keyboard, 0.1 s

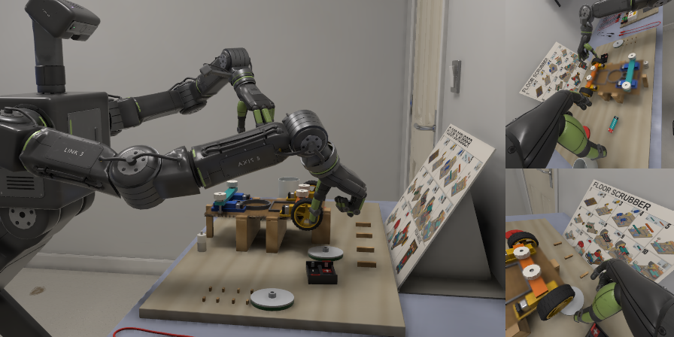R 159 289 1066, -12 93 34, 94 0 34, 45, tips 15 4 126, 15 84 118, 6 44 75, -10 40 66, -21 39 59. L -2 178 1419, -1 100 1, -58 -1 82, 82, tips 15 2 124, 24 -95 126, 6 -96 125, -10 -40 66, -21 -39 59. Base. Camera 1221, 0 18 98, 100 1 0

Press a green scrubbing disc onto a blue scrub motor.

R> a3 f17 w7 x5 thumb 0 2 -1 index 0 -3 0 L> x1
